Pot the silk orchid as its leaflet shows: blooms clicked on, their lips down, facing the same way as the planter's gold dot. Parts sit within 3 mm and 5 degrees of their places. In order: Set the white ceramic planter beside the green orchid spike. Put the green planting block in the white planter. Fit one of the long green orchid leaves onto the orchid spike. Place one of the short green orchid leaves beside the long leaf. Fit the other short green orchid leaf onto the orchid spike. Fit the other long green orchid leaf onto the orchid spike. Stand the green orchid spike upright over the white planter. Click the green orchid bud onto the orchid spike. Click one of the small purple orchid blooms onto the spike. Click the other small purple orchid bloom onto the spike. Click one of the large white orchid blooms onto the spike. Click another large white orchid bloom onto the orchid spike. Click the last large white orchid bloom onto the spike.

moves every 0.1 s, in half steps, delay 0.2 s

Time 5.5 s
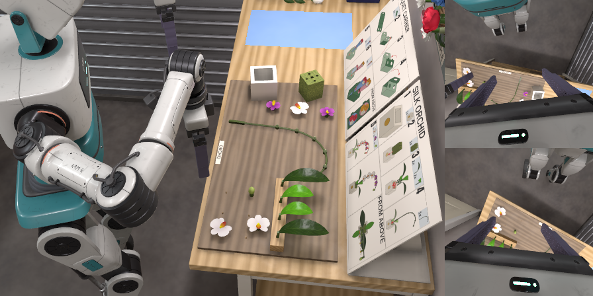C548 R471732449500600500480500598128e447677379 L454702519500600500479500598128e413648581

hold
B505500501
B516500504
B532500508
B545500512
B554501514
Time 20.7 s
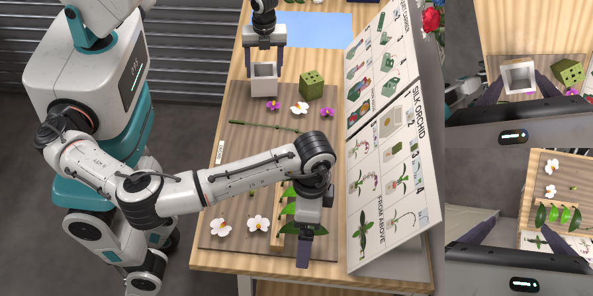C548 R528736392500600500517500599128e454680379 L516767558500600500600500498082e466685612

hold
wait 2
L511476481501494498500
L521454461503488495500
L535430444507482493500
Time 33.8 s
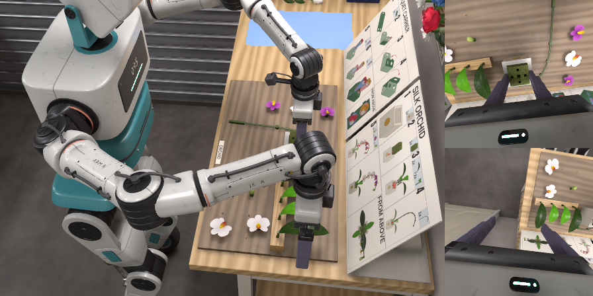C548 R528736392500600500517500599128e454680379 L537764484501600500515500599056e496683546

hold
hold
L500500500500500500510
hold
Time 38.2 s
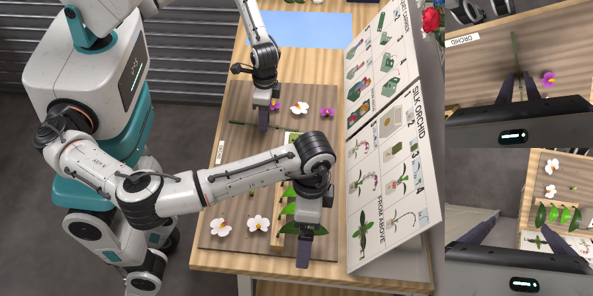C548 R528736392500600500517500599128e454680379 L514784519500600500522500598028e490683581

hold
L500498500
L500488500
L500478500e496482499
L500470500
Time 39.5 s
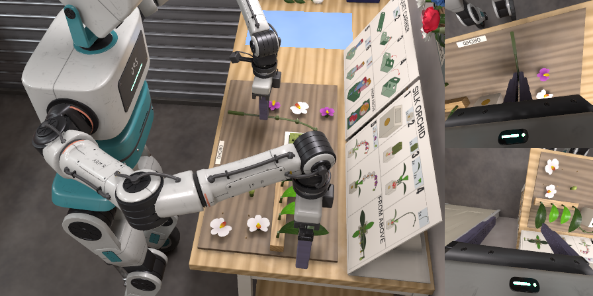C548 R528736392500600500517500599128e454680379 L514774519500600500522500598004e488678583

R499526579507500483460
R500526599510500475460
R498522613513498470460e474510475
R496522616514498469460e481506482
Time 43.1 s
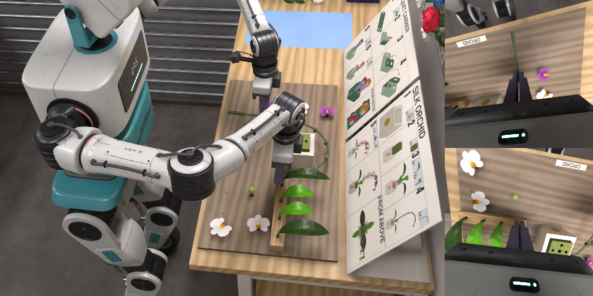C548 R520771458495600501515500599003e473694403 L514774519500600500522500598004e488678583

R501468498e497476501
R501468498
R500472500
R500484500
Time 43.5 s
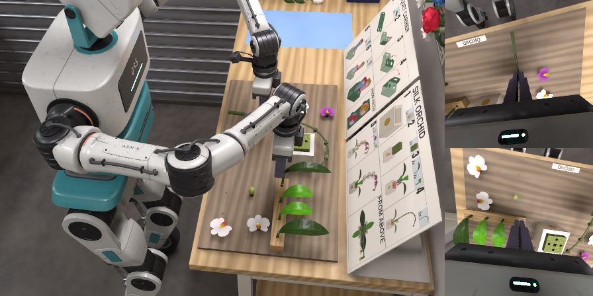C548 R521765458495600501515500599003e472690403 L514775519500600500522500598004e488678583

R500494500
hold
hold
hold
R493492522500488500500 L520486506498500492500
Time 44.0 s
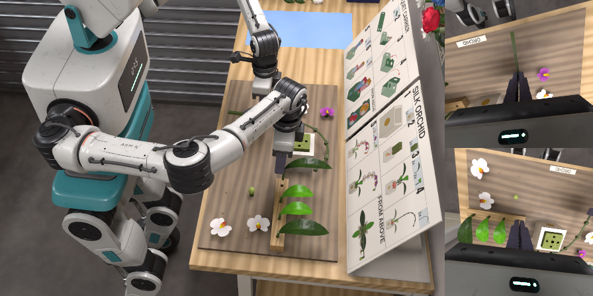C548 R521762458495600501515500599003e472688403 L514774519500600500522500598004e488678583

R487482544501472498500 L543470515496500481500
R478470560502452497500 L565454522495498468500
R476462564504436498500 L581444526493498457500
R492460558504428498500 L591438526492498441500e463500557
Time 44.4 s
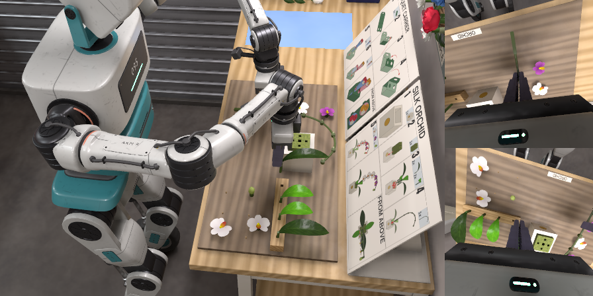C548 R519759464496600501500499600003e473687406 L521770521510600498522500598004e486676585

R515464546502424497500 L594436525490496430500
R531470536502424497500e509488547 L588438524487496426500
R541474528502426497500 L576440523486498428500
R548474525502426497500 L559446531485500429500e463566557
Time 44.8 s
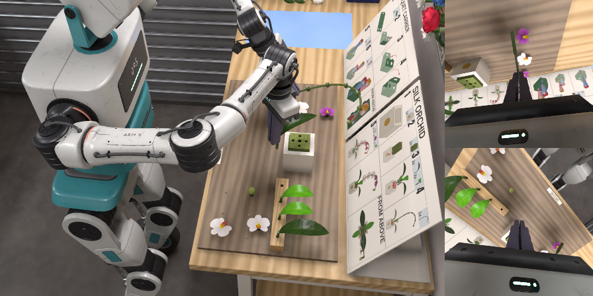C548 R519751475497600501448498585003e475685414 L540757527553585492518498598004e479676597

R550474527501426496500 L546452543486498432500e454594568
R549478528501436496500 L529458561488498436500e438604567
R544484525501452496500 L513466574490498440500
R537498520501462496500 L508466578491498443500
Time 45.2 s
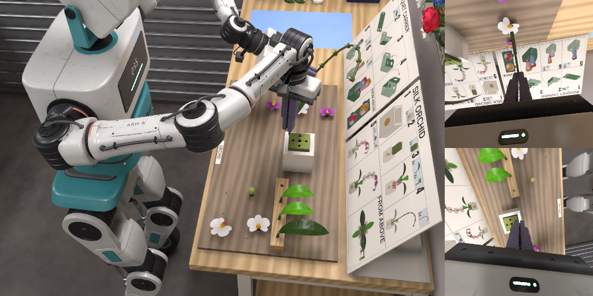C548 R529745481498600501411498546003e477684426 L552746534587547486516500599004e471689609

R528520516501468496500 L517460574492500451500
R517540511499474497500 L527458567494500462500
R508542503500486500500 L527464550496500473500
R503530499 L520474531497500483500
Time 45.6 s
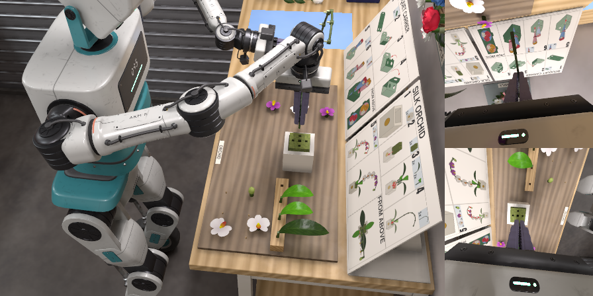C548 R536747485500600501402500520003e477686438 L555738551598510485515501599004e455702621

R501514498501500498500 L510488514
hold
R500500500500500500500 L500498500
hold
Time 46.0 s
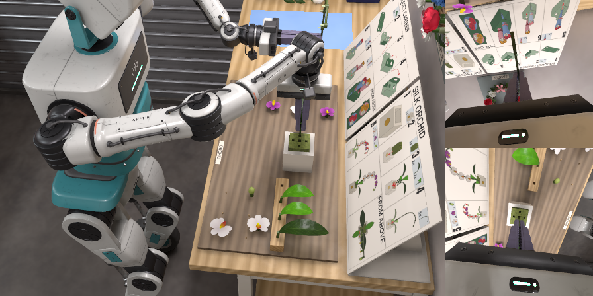C548 R537752485501600501401501516003e478690438 L558734557599500484516501599004e451703622

R499500502
hold
hold
hold
hold
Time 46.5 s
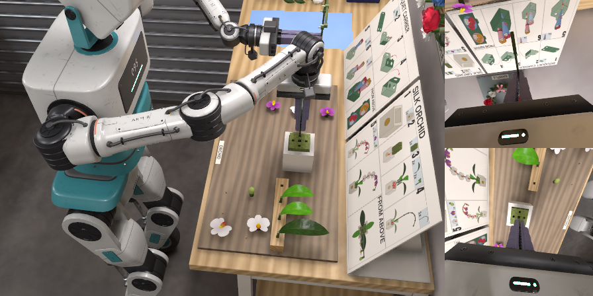C548 R537752486501600501401500516003e478690438 L558734556599500484516501599004e451703622

R502504501500498500500
R501510503
R501512503
R500510500
R500510500
R500510500
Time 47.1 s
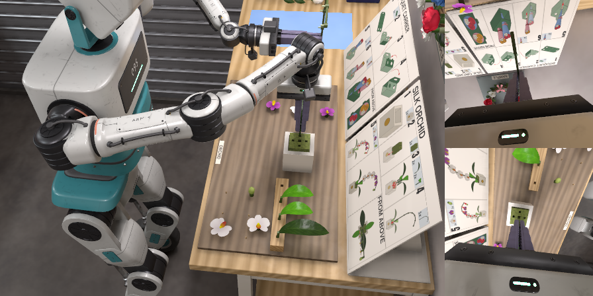C548 R537754486500600501401500515003e478690438 L558734556599500484516501599004e451703622

R500510500
R500510500
R500510500
R500510500
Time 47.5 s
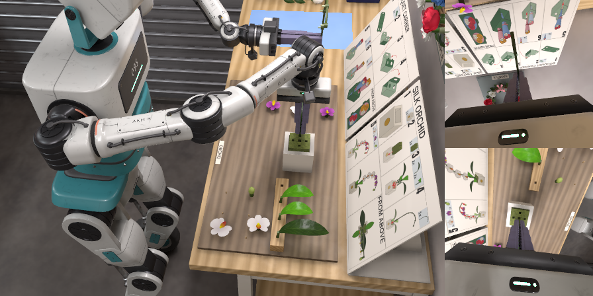C548 R537756486501600501401500515003e478692438 L558734556599500484516501599004e451703622

R500512500e502498501
R500512500
R500510500
R500510500
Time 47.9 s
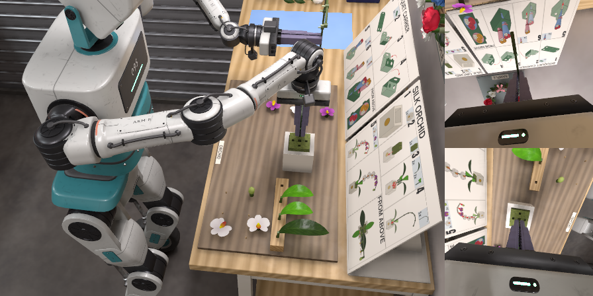C548 R537758486500600501401500515003e478692438 L558734556599500484516501599004e452702622

R500510500
R500510500
R500510500
R500508500
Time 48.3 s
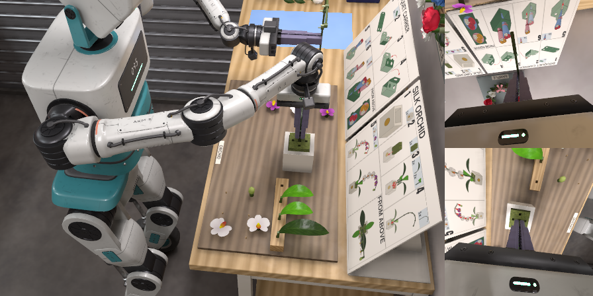C548 R537761486500600501401500515003e478693438 L558734556599500484516501599004e452702622

hold
R500502500
hold
hold
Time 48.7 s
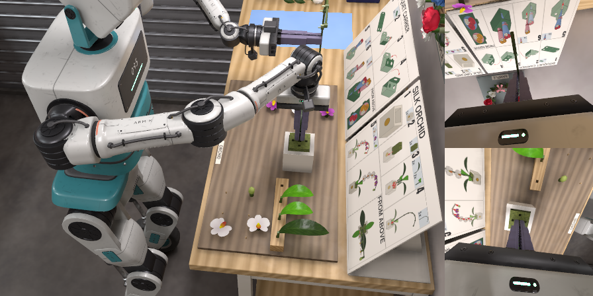C548 R537762486501600501401500515003e478694437 L558734556599500484516501599004e452702622

R500500500500500500510
R500500500500500500506
hold
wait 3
R500490500
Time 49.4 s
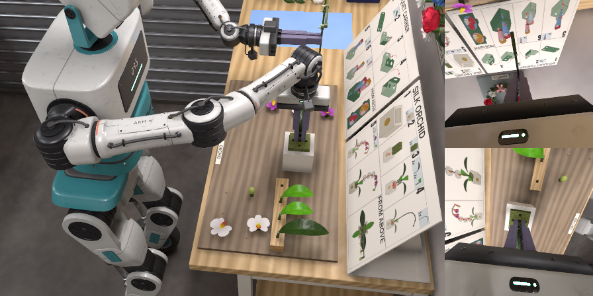C548 R537762486501600501401500515009e478694437 L558734556599500484516501599004e452702622

R500470500
R494452498500506500512
R482442495499518502500
R465450488499530502500
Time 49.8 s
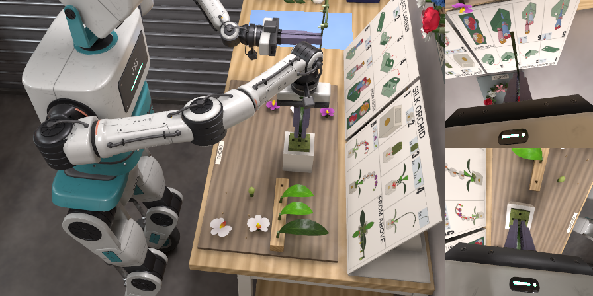C548 R537758486501600501401500515009e478693438 L558734556599500484516501599004e452702622

R438472477501544503500e496472425
R422496466501558503500e493482408
R421516456499572504500e487492409
R430530450498582506500e485500419
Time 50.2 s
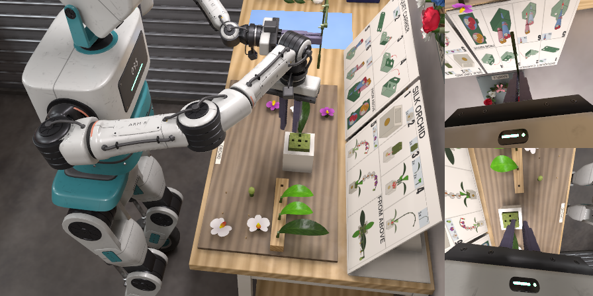C548 R527750482500600501409500541021e477686428 L558734557599500484516501599004e452702622

R447538442498586506500e483506428
R470540434498586506500e482512434
R496542425498586506500e480514440
R516540416498580506500e484514453
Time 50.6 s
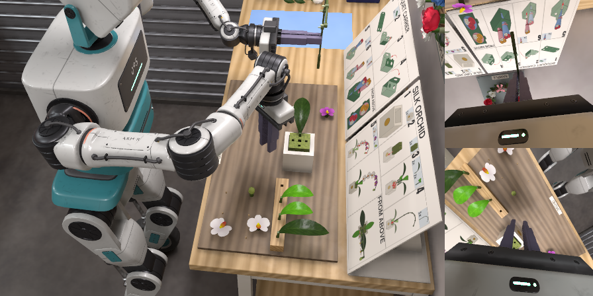C548 R513756471498600501449498586021e474685410 L558734556599500484516501599004e452702622

R526536411497568505500
R526530416496552502500
R517520432497534501500
R509510455500518500500
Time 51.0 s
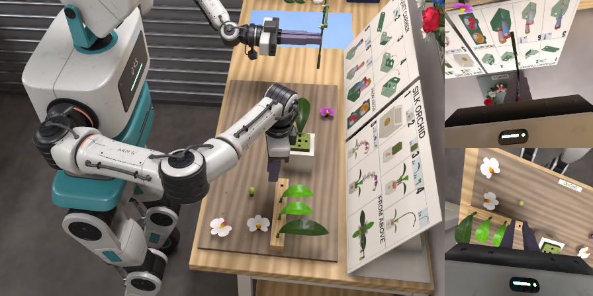C548 R517764453495600501502499600021e470689398 L558734556599500484516501599004e452702622

R503504478500508500500
hold
hold
hold
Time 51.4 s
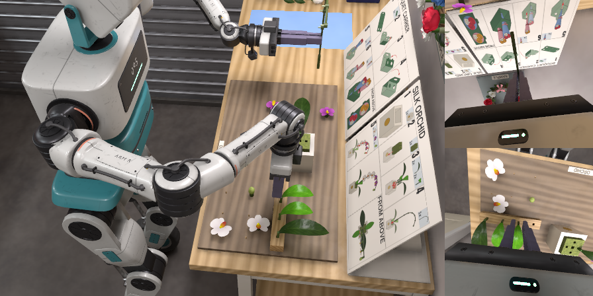C548 R518766444495600502515499599021e467691392 L558734556599500484516501599004e452702622

hold
R502520501
R502538501
R500538500499498502500
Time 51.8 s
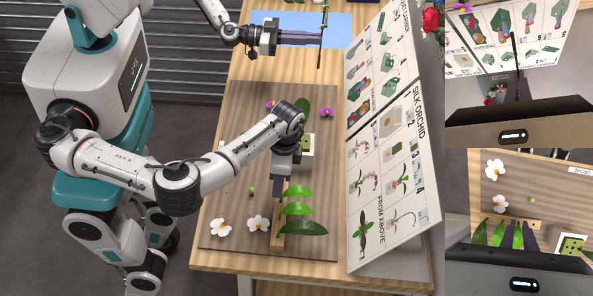C548 R518767444495600501515500599021e467690393 L558734556599500484516501599004e452702622

R500526500
R500514500
R500504500
hold
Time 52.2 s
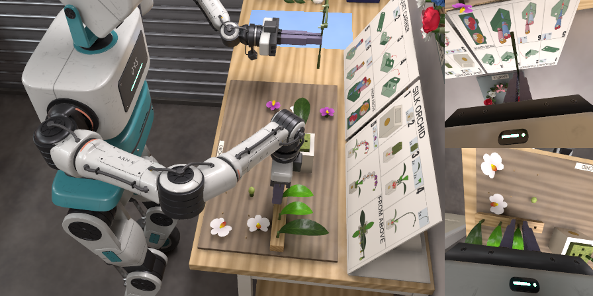C548 R518774444494600501514500599021e468694394 L558734556599500484516501599004e452702622

R500500500500500500480
hold
hold
hold
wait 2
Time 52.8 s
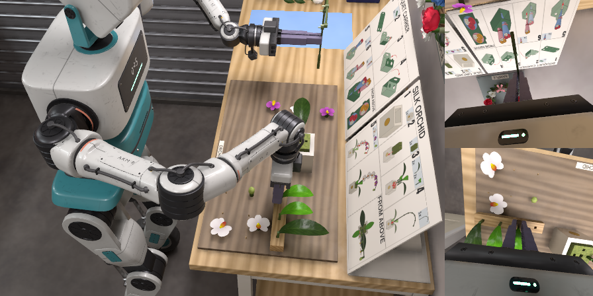C548 R518774444494600501514500599007e468695394 L558734556599500484516501599004e452702622

R500498500
R501490498
R501480498
R502474501e499480502
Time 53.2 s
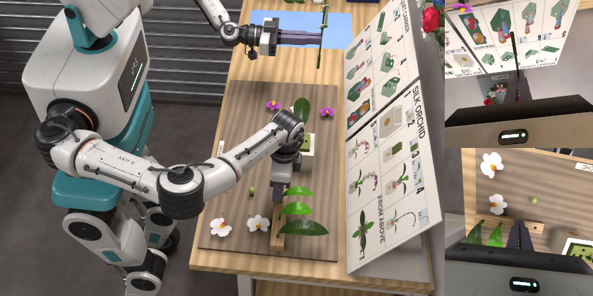C548 R518774444494600501514500599003e468694393 L558734556599500484516501599004e452702622

R502472501
R502470501
R500468500
R500470500
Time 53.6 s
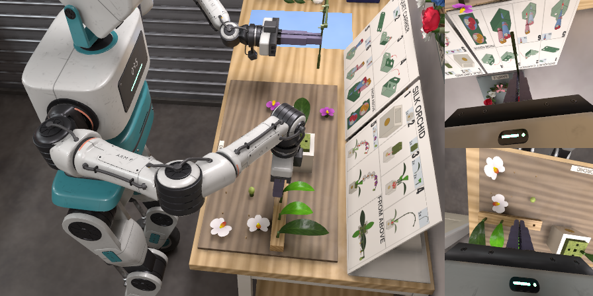C548 R519768444494600501514500599003e468691394 L558734556599500484516501599004e452702622

R500472500
R500482500
hold
hold
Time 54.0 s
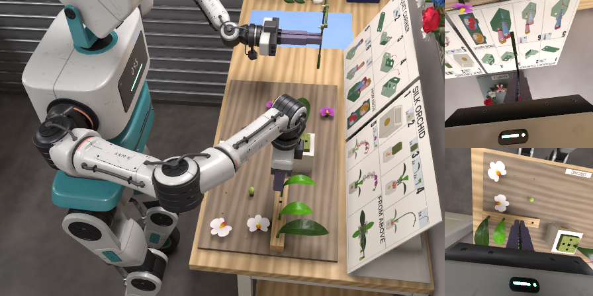C548 R519762444495600501514500599003e467688393 L558734556599500484516501599004e452702622

R510494521
R522484546499500497500
R533472569
R539460582498502496500e528482580
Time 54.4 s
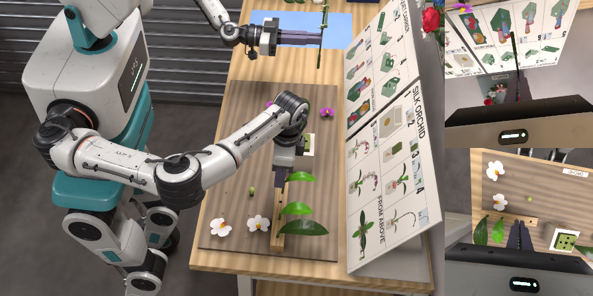C548 R520760447494600501514500599003e468688395 L558734556599500484516501599004e452702622

R541450586499502494500e526474590
R542444587500500493500e519474593
R542444584500500493500e512480596
R538448579500500493500e507480599
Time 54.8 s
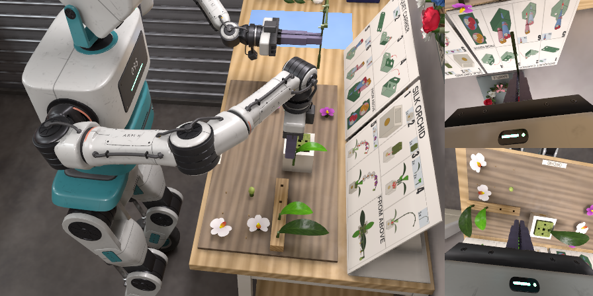C548 R529751465497600500515501599003e474684412 L558734556599500484516501599004e452702622

R533466566
R525488549
R517522531499500497500
R510548517
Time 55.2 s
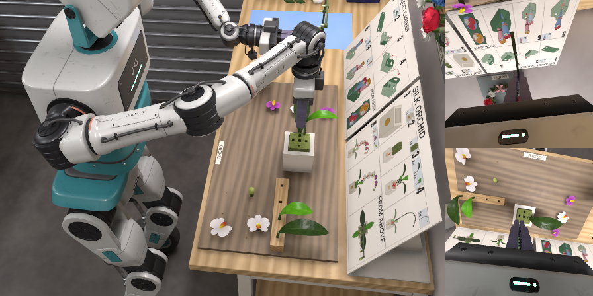C548 R536742481500600500515500599003e476681434 L558734557599500484516501599004e452702622

R505550506
R502538501501500498500
R500520500
hold
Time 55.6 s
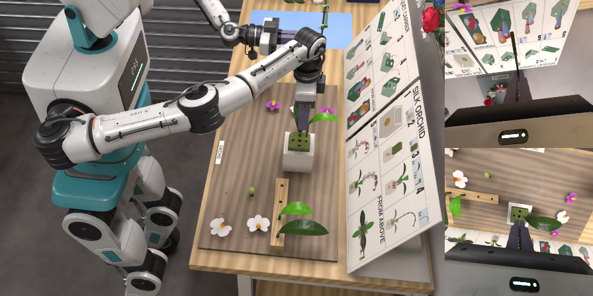C548 R538751484501600499515500599003e477686440 L558734556599500484516501599004e452702622

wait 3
R500502500
R500506500
R500510500
R500512500
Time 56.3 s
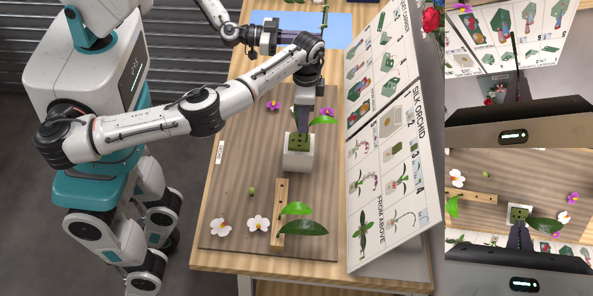C548 R538752484502600500515500599003e477687439 L558734556599500484516501599004e452702622

R500512500
R501510498
R501510498
R500510500
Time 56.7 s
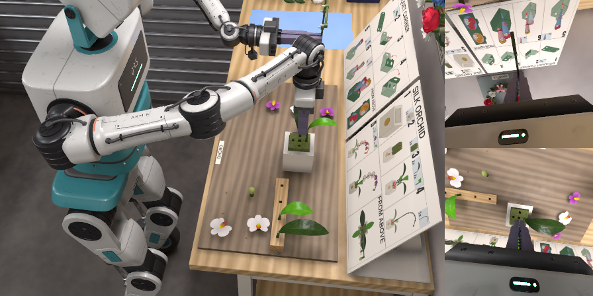C548 R538755484502600500515500599003e478688438 L558734556599500484516501599004e452702622

R500510500
R500510500
R500510500
R500510500
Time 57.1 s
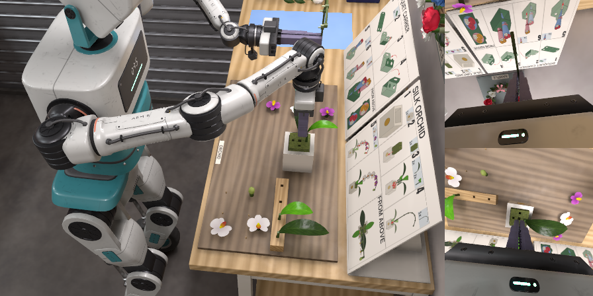C548 R538757484502600500515500599003e478690438 L558734556599500484516501599004e452702622

R500510500
R500512500
R500512500
R500510500
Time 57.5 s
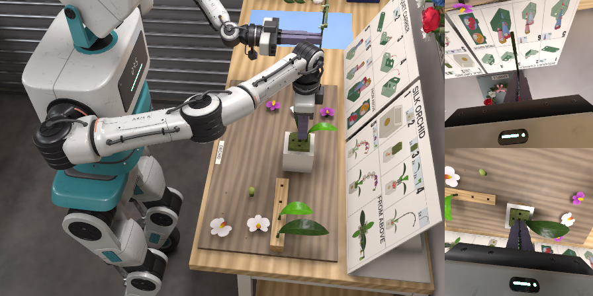C548 R538759484502600500515500599003e478691438 L558734556599500484516501599004e452702622

R500510500
R500510500
R500508500
hold
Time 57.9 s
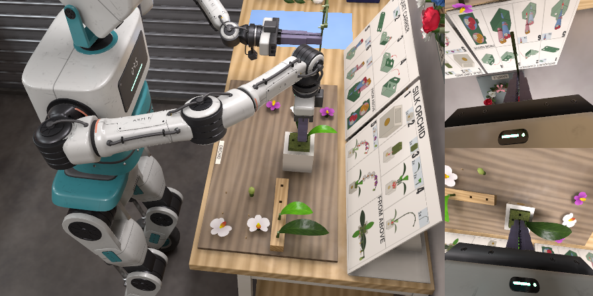C548 R538761484502600500515500599003e478692438 L558734556599500484516501599004e452702622

hold
hold
R500500500500500500510
R500500500500500500506
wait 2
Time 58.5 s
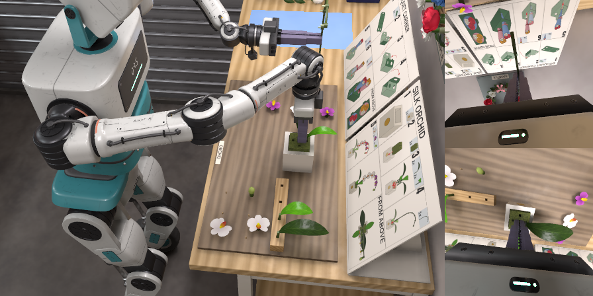C548 R538762484502600500515500599003e478693438 L558734556599500484516501599004e452702622

R499488504
R499466504
R495450497e496466492
R486444488
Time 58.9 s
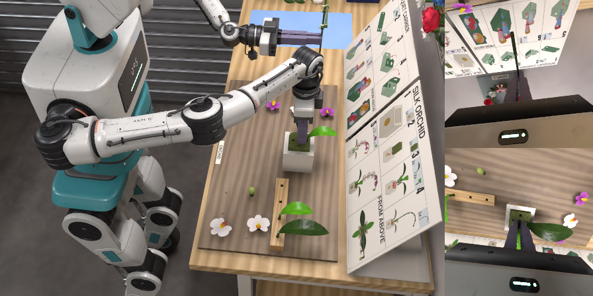C548 R538762484502600500515500599009e478692438 L558734556599500484516501599004e452702622

R470458473503502499512
R451484455504500498500
R437508440505500496500
R428526432507500497500e473498373
